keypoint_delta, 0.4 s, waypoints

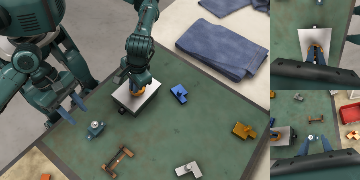R -125 593 289, 49 81 -30, -52 0 -85, 40. L 45 651 426, 1 100 -1, -59 1 81, 8. Base. Camera 746, 6 84 54, 100 -7 0

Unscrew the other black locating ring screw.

R500500500 L500501499476499495522499506 B500500500
